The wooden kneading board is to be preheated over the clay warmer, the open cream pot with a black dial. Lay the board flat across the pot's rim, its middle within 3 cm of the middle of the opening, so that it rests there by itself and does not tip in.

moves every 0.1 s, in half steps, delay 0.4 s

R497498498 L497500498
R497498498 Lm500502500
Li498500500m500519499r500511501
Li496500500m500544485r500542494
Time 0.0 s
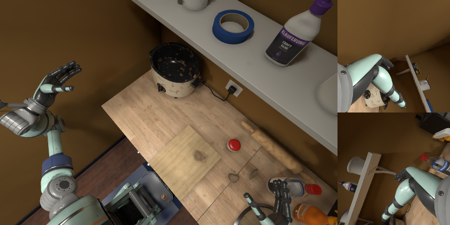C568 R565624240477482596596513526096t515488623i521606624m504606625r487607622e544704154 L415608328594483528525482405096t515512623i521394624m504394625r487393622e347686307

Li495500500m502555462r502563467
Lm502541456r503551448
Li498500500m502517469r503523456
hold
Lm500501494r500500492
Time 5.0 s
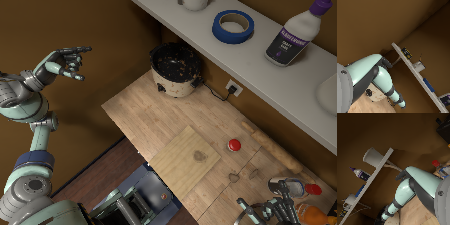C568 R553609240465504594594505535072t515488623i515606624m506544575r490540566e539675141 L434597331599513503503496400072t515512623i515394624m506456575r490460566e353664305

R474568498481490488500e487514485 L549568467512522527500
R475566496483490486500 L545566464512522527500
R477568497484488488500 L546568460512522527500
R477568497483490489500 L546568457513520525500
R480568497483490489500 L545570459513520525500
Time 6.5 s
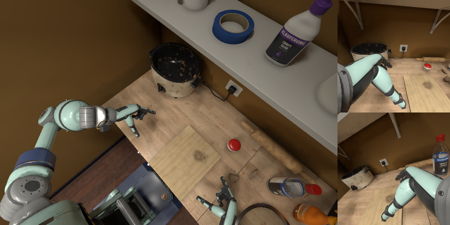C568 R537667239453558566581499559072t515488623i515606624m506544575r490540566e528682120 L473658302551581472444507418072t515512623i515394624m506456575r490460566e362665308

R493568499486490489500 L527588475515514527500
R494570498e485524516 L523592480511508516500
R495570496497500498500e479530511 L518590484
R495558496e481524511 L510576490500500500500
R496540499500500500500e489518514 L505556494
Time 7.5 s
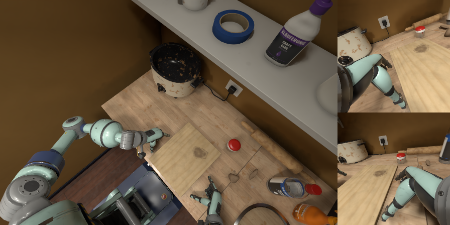C568 R534703239455574550574500567072t515488623i515606624m506544575r490540566e522687118 L485703291519596481428500430072t515512623i515394624m506456575r490460566e380681303

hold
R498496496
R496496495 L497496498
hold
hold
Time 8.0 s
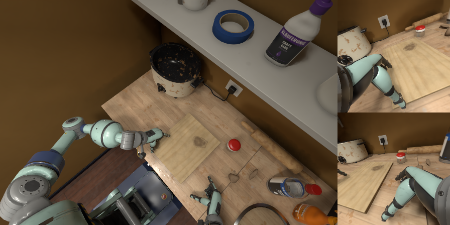C568 R534703239455574550574500567072t515488623i515606624m506544575r490540566e522687118 L485703291519596481428500430072t515512623i515394624m506456575r490460566e379681303

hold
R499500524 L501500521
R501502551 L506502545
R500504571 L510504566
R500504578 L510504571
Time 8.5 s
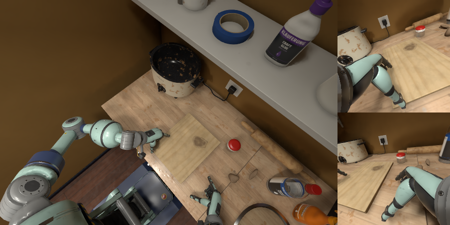C568 R534703239455574550574500567072t515488623i515606624m506544575r490540566e522687117 L485703291519596481428500430072t515512623i515394624m506456575r490460566e379681303

R500502566 L506502561
R498502544 L502500542
R498500522 L501498521
L499498504
hold
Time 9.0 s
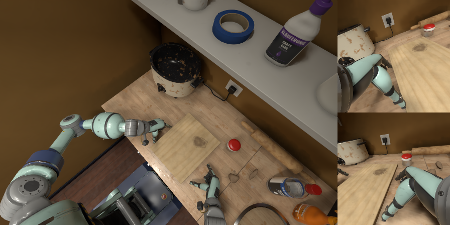C568 R534704253455574550574500567072t515488623i515606624m506544575r490540566e523692133 L487704304519596480428500430072t515512623i515394624m506456575r490460566e378678304

hold
L497498498500502500500
hold
R498502499 L498502499
R498508499 L498508499
R497510498 L498510496
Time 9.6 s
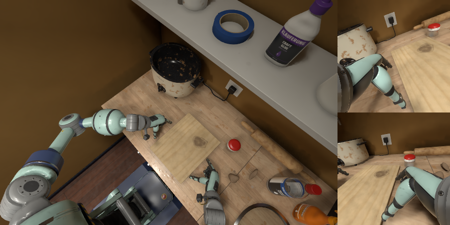C568 R534704259455574550574500567072t515488623i515606624m506544575r490540566e523693139 L488704310519596481428500430072t515512623i515394624m506456575r490460566e378677305

R497510498 L497510498
R498510499 L498510499
R498510499 L498510499
R497510498 L498508499
R497510498 L498510499
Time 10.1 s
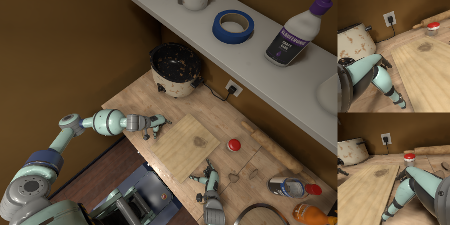C568 R534706259455574550574500567072t515488623i515606624m506544575r490540566e523694139 L487706310519596480428500431072t515512623i515394624m506456575r490460566e377677305

R498508499 L497510498
R498508499 L497510498
R497508498 L498508499
R497510498 L498508499
R497512498 L497510498
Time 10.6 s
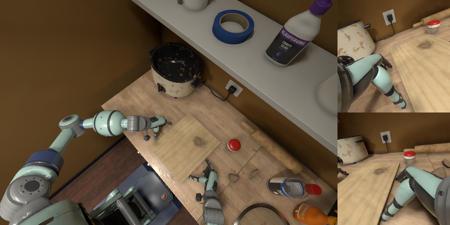C568 R534709259455574550574500567072t515488623i515606624m506544575r490540566e522695138 L488709310519596480428500431072t515512623i515394624m506456575r490460566e377679304

R497496498t498501500 L497496498
Rt497501500i499500500
Ri499499500
L498498499
hold
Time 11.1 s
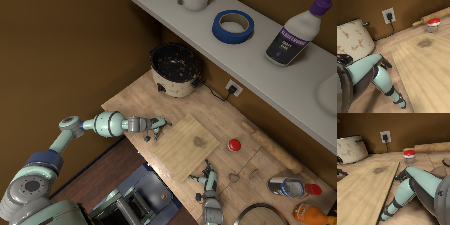C568 R535710259455574550574500567073t518487623i516606624m506544575r490540566e522695138 L487711310519596481428500431072t515512623i515394624m506456575r490460566e377679303

hold
hold
hold
hold
hold
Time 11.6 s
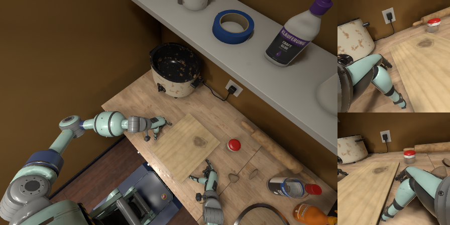C568 R535710259455574550574500567072t515488623i515605624m506544575r490540566e522695138 L487710310519596480428500431072t515512623i515394624m506456575r490460566e377679304

hold
Rt499501500
hold
hold
hold
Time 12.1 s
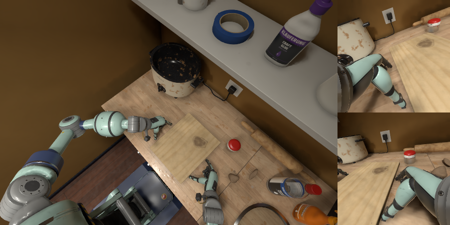C568 R535710259455574550574500567072t515488623i515605624m506544575r490540566e522695138 L487710310519596480428500431072t515512623i515394624m506456575r490460566e377679304

hold
hold
Rt500503500
Rt500504500
Rt500504500
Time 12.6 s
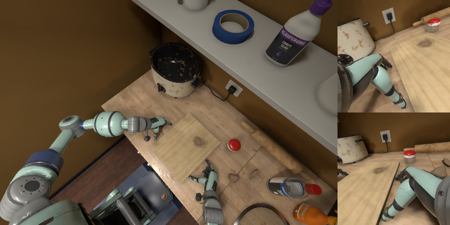C568 R534710259455574550574500567072t515488623i515605624m506544575r490540566e522695138 L487710310519596480428500431072t515512623i515394624m506456575r490460566e377679304

Rt499504501
hold
hold
hold
hold
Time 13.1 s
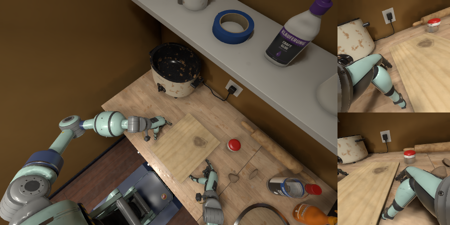C568 R534710259455574550574500567069t516490622i515605624m506544575r490540566e522695138 L487710310519596480428500431072t515512623i515394624m506456575r490460566e377679304

Rt498502500
hold
hold
Rt497502501
hold
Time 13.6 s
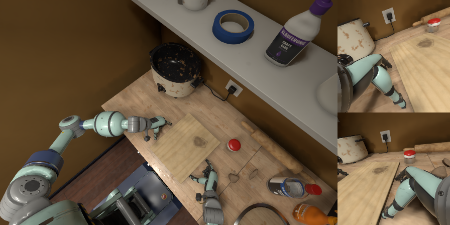C568 R534710259455574550574501567068t516491623i515605624m506544575r490540566e522695138 L487710310519596480428500431072t515512623i515394624m506456575r490460566e377679304

hold
Rt497501499
Rt497500499
hold
hold
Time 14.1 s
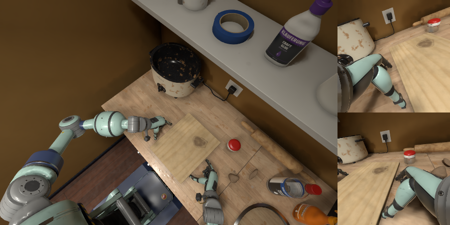C568 R535710259455574550574501567068t516492624i515605624m506544575r490540566e522695138 L487710310519596480428500431072t515512623i515394624m506456575r490460566e377679304

Rt497501500
hold
hold
hold
hold
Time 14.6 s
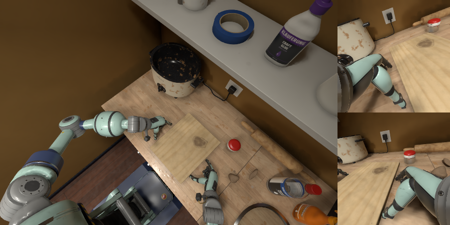C568 R535710259455574550574501567068t516492623i515605624m506544575r490540566e522695138 L487710310519596480428500431072t515512623i515394624m506456575r490460566e377679304

hold
Rt496501500
hold
hold
hold
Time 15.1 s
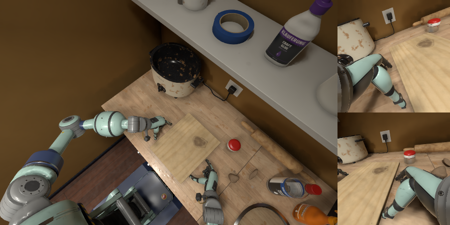C568 R535710259455574550574501567068t516492623i515605624m506544575r490540566e522695138 L487710310519596480428500431072t515512623i515394624m506456575r490460566e377679304

hold
hold
hold
hold
hold
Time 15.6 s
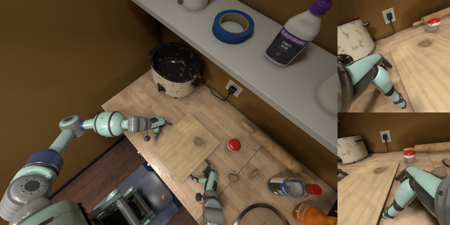C568 R534710259455574550575501567068t516492623i515605624m506544575r490540566e522695138 L487710310519596480428500431072t515512623i515394624m506456575r490460566e377679304

hold
hold
hold
hold
hold
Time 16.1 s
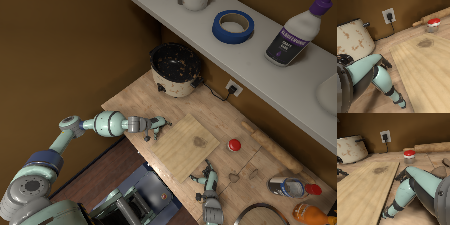C568 R534710259455574550575501567068t516492623i515605624m506544575r490540566e522695138 L487710310519596480428500431072t515512623i515394624m506456575r490460566e377679304

hold
hold
R497500500 L501498496
R487500510 L510498487
R477500520 L517498478
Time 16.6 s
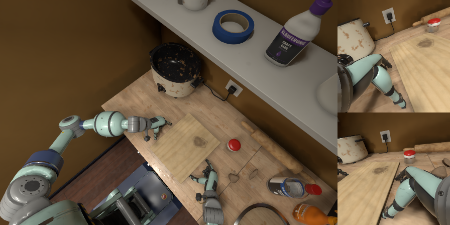C568 R534710259455574550575501567068t516492623i515605624m506544575r490540566e522695138 L487710310519596480428500431072t515512623i515394624m506456575r490460566e377679304

R476502522 L517500478
R475504519501500498500t501501500 L514500478
R474508520t504502501i504501501 L514502478t509499501
R473510522t507501501 L516502477t513500502
R470510522t510502502i507500501 L518502474t515499502
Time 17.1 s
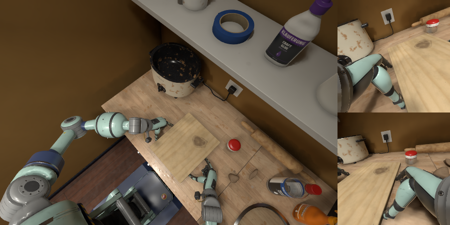C568 R533709261455574550574501567068t512491623i514605623m506544575r490540566e522695140 L489710308519596481428500431072t511513623i515394624m506456575r490460566e379680303

R467508523t513502502i508500501 L519498472t517499502i506501501
R466498524t515502502 L521488470t520499502i507501501
R463482525t517502502i509501501 L521474470t522499502i508501501
R463458525t520502501i510501501 L520452468t527500502i509502502
R463440522t522500501i511499502 L517442465t530500502i510503503
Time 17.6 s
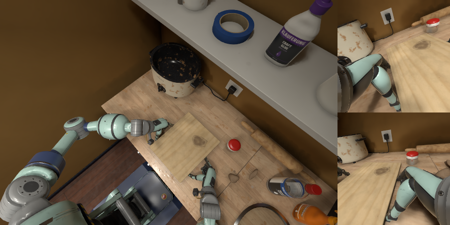C568 R532709263456576548575501566070t505489621i510605623m506544575r490540566e522695143 L491710307518597482429500429073t503513621i510394623m506456575r490460566e382681303

R462454519t527498501i512497503 L515458464t533502501i511505503
R462476519t530498501i513495503 Li512506504
Rt532498501i514495504 Lt534502501i512506504
Rt535498500i515494504 Lt535500501i513505503
Ri516494504 Li513505503
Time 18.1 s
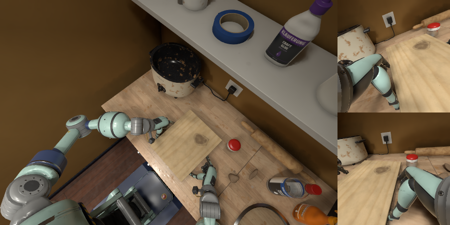C568 R532703264458577548576502564068t501493622i510609621m506544575r490540566e524694145 L492703307517597483430500429071t501509622i510391621m506456575r490460566e384679304

R463488522t533499500 Lt536499500i514505503
Rt531500500i517495503 Lt537498501i515504503
Rt530501500i518495503 Lt537496501
Rt529501501 Li516503503
Rt527501501i519496503 Lt535495501i517503502
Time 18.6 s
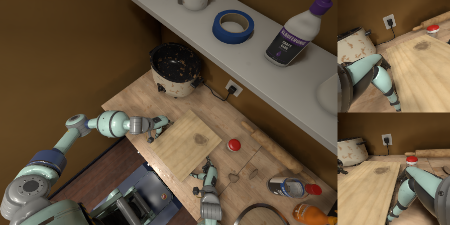C568 R532702263458577548576501565069t503491622i510606623m506544575r490540566e524693145 L491701307517597483429500429072t504513621i510395623m506456575r490460566e384678305

Rt523502501i520495503 Lt535495501i518504502
Rt525501501i521495503 Lt535494501
Rt525500501 L520494465i519505503
Rt522500501 L520494465i520505503
Rt524500501i522493504 Lt534494501i521506503
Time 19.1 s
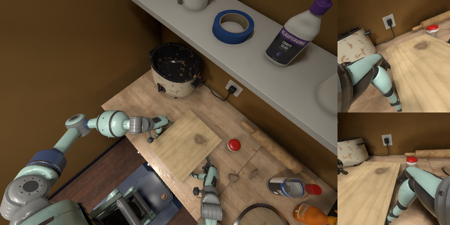C568 R533701263458577548576501565070t503490622i510605623m506544575r490540566e525693145 L491701307517597483429500430073t505513621i510395623m506456575r490460566e384678305

Rt520500501
Rt519500501i521491504
Rt518500501 Li521507503
Rt518499501i521489505 Li520508504
Lt533494501i520510504
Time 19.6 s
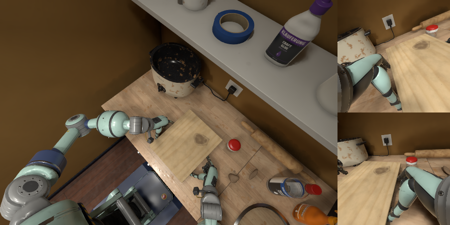C568 R533701263458577548576501565069t501492622i510607622m506544575r490540566e524693145 L491701307517597483429500430072t506512622i510394623m506456575r490460566e384678305

Ri521487505 Li520511504
Li520512504
Ri521487506 L519496466494504495500i520513504
Ri521486506 Li519514505
Ri521485506 Lt533492502i519515505
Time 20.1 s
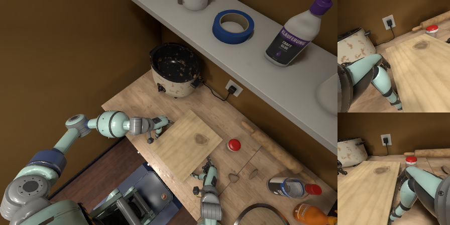C568 R533701263458577548577502564068t498493621i510608622m506544575r490540566e524693146 L491701307517597483429501430072t506512622i511394623m506456575r490460566e384679305

hold
Ri521485506
Ri520485505 L519494466t534490502i519513504
Lt534489502
Lt534488502
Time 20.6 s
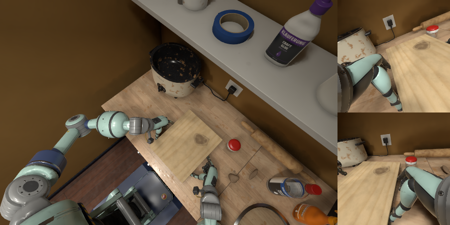C568 R533701263458577548577502564068t498492621i510607622m506544575r490540566e524693146 L491701307518597483429501429072t507514621i511397624m506456575r490460566e384679305

Ri520484506 Lt535488502
Lt534487502
Ri520483506 Lt534486502
hold
Lt534485503
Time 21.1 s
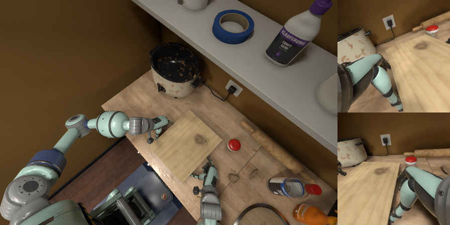C568 R533701263458577548577502564069t498492621i510607622m506544575r490540566e524693146 L491701307518597483429501429073t508514622i511397624m506456575r490460566e384679305

Lt533485503
Ri520483505 Lt533484503
Ri520483506 Lt534484503
hold
hold
Lt534484502
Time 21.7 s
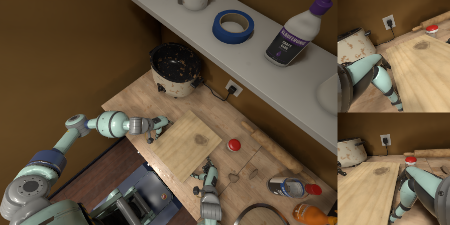C568 R533701263458577549577502563069t498491620i510606623m506544575r490540566e524693146 L491701307517597483429501430072t508513622i511397624m506456575r490460566e384679305

Ri520482506
Lt535483502
Ri519482506
Lt534483503
Ri519482506 Lt533482503
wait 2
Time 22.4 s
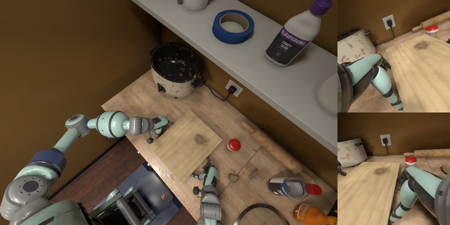C568 R533701263459577549577502563069t498491620i510606623m506544575r490540566e524693146 L491701307517597483429500430071t508513622i511396624m506456575r490460566e384679305

Lt535483502
hold
hold
Ri519482506
Lt534483502i519514504
hold
Ri519481506
hold
hold
hold
hold
hold
hold
hold
Lt534482502
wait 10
Lt533482502
Ri519481505
hold
Lt532482503
Lt531482503
Ri519480506
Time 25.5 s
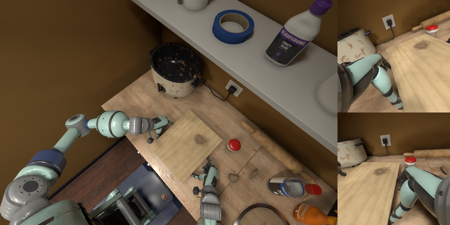C568 R533701263459577549578501563069t498490620i510605623m506544575r490540566e524693145 L491701307517597483429500430070t509511623i512396624m506456575r490460566e384679305

Lt533483502
Ri519479506
Li519514504
R458490521 L520492468t534484502
R458474521 L520476468
R457452522i519478506 L520454468t533484502
R457428522 L519430466
R457410522e517482556 L519414466
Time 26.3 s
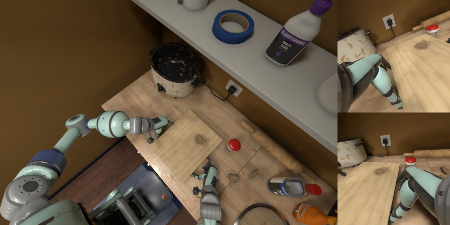C568 R533701263459577549578501563069t497491620i510606623m506544575r490540566e524694145 L491701307517597483429500429069t508510623i512396624m506456575r490460566e384679305

R458398525 L519402472t533484502
R454394530508490503500 L517396478
R452392539 L515394487t533485502
R449398549e514464592 L512400497
R444406568508490503500i518477507e505464608 L509410517495508496500
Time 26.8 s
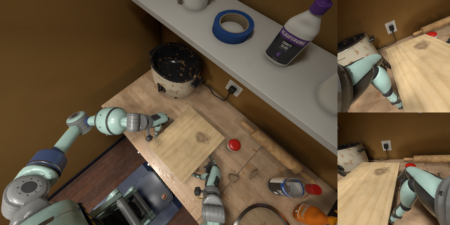C568 R533689264459577549578501563069t497491620i510606623m506544575r490540566e528690149 L491688307517597483429500429070t508511623i512396624m506456575r490460566e388674308

R439418585e496462613 L506424535
R435436599509490502500e486464613 L502440550t533486502
R434452608509490502500e475468610 L499456560496508495500
R430468613509490502500e470470603 L498474564
R429476614e478454590 L498482567496508495500
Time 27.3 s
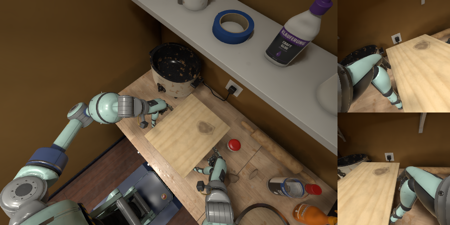C568 R531664270459577549578502562069t496491620i510606623m506544575r490540566e535678166 L490663314517597482429500430070t508511623i512396624m506456575r490460566e394662313

R430486616508490499500e489436575 L500488566t533487502
R430488616e490424571 L501492567496508495500
R430492616509490502500i518479506e481424574 L501498567
R429492614e467428578 L501502567496508495500
R430494613510490500500e448444586 L501506567
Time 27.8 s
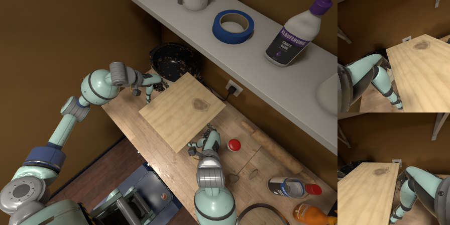C568 R525654294459576550579502561069t496490620i510605623m506544575r490540566e533667188 L484653338517597482428500431070t508511623i511396624m506456575r490460566e390654316

R427494613i518481505 L503506568498508496500t533487501
R427498610e419454594 L504510566498508496500
R425500609509492502500e412438591 L504510566t532488501
R428500596i518484505e406442582 L507512553498508496500
R429500582i518486504e396454581 L509516540
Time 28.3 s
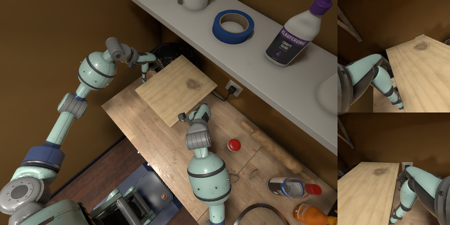C568 R519655321460577550580502560070t496489619i510603624m506544575r490540566e530648203 L478653365517597481427500432070t510511623i512397624m506456575r490460566e391649317

R434504562i518487504e400468567 L515518519t529487501
R437508542508490499500i519488504e410484554 L519522502
R442506526i519489503e429496539 L524518486t527488501
R442508513i519490503e447508529 L525520471t528488501
R444506507i520490503e458512525 L527518465t527488501
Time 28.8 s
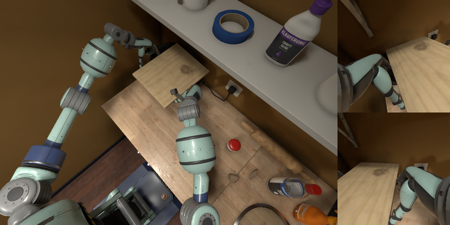C568 R514659344460576551580503559071t497486619i511600625m506544574r490540566e514634221 L472657388516597480425499433071t513513623i512398624m506456575r490460566e399639318

R444500507i519491503e458506521 L529508466t526489501
R444502507i520492503 Lt525489501
Ri519493502 Lt525490501
Ri519494502 Lt524490502
Ri519495502 Lt523490502
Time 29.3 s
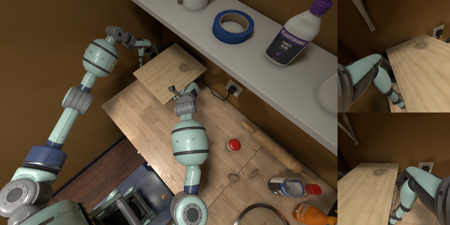C568 R513664349461577551580501560071t498487619i511601625m506544574r490540566e508632225 L471663393516597482426500433070t513512623i513398624m506456575r490460566e401639318

Ri519496502 Lt522490502
Ri519497501 Lt522490502
R444500510i520498501
Ri520499501 Lt522491502
Ri520500500
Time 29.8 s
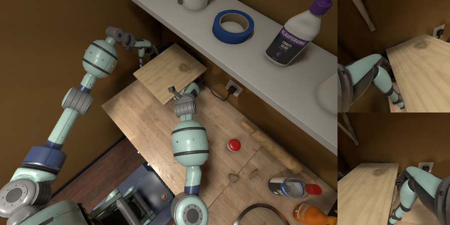C568 R513664349461577552580500560071t498487619i512601625m506544574r490540566e508631224 L471664393517597482426500433070t512512623i513398624m506456575r490460566e401640318

Ri520501500
Ri521501500
Ri521502499
Ri521503499 Lt523492502
Ri521503499
Ri521504499
Ri522504499
Ri522504498 Lt524492502
Ri522505498
Lt525493501
Ri522505498 Lt526493501
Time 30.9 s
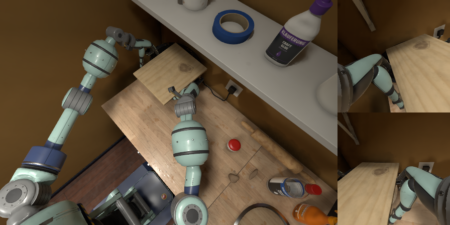C568 R512664349461577551580501560070t498489620i512605623m506544574r490540566e508631224 L471664393517597482426500432069t511511623i513397624m506456575r490460566e401640318

Lt527493501
hold
Ri522504498
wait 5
Lt527493501
hold
hold
hold
hold
Lt527493500
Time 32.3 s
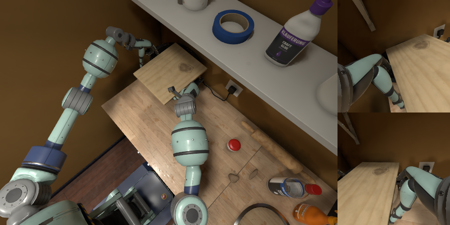C568 R512664349460577551580501560071t497490620i513608622m506544574r490540566e508631224 L471664393517597482426500433070t512511623i513397624m506456575r490460566e401640318

hold
Lt528493500
hold
Ri521503499 Lt529493500
R450498509 L527502468t528493500
R461498498509492505500i521502499 L517500475497506500500t527492500
R474500485509490505500i521502499e508510496 L505500486502504504500
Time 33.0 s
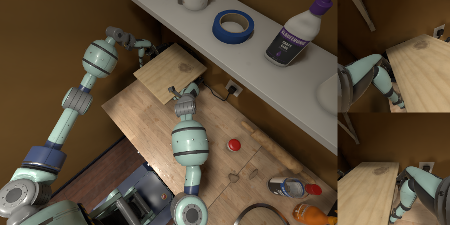C568 R512664349460577551580501560071t497490620i513608622m506544574r490540566e508631224 L471664393517597482426501433070t513511623i513397624m506456575r490460566e401640318

R487498475510490503500e523508487 L494498495505502506500
R491494465510490503500e529512482 L484494495506500505500t519493500i512511502
R477492462509492505500t510501501i509500499 L471492482t513493500i506507501
R458494457508496503500i503500499 L457496467t506496500i501502500
R441500449505498504500i497502499 L442498455497500498500t504500500i497500501
R433500446506500505500t502499500i488501500 L432500447494498495500t499503500i491490499
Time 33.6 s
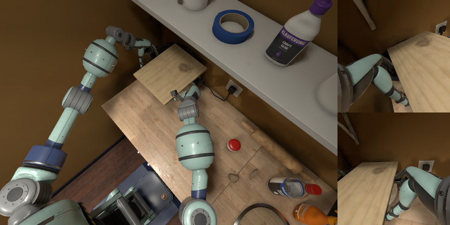C568 R513665346458575551578502562071t506491622i522610623m506544575r490540566e515631220 L469665395514598484426500433068t523511623i521400626m506456575r490460566e401639318

R442500455506502505500t503499500i486500500 L443500453494494495500i489487497
R455502470505508504500t502499499i488500499 L464500465495490496500t495503499i490489496
R467502490504520501500t501499500i494499500 L488502476496480495500t491505499
R476502504506528502500t499497500 L505504481498472493500t490506499i497498499e497510498
R478502508506532502500 L509504482498468493500t491505499
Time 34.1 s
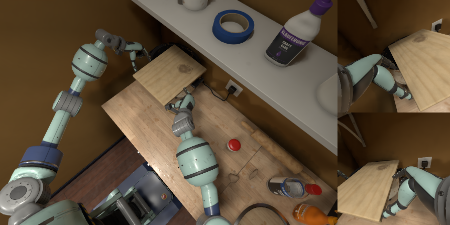C568 R504664335454569555577499564068t515492623i527606624m506544575r490540566e527632210 L458664388514598485426500433059t535505624i526406628m506456575r490460566e384647318

R479502507507530501500t500497500e463508535 L506502482496468495500t490502499
R485498503506518499500t502498500e473500525 L500500487498480496500t490500499i500498499
Rt500499500 L498498493t494500500
Rt498500500 Lt499500500
R500500497500500500500
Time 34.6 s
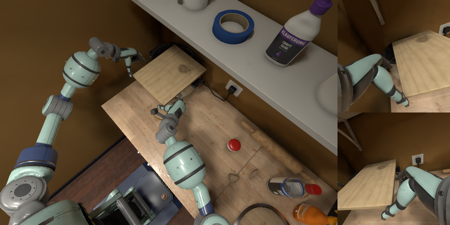C568 R497665333464566566588499548070t516489623i515606624m506544575r490540566e524636212 L455665381522597486441502419071t522512623i516397625m506456575r490460566e373652316

R498498496
hold
L495500496
hold
hold
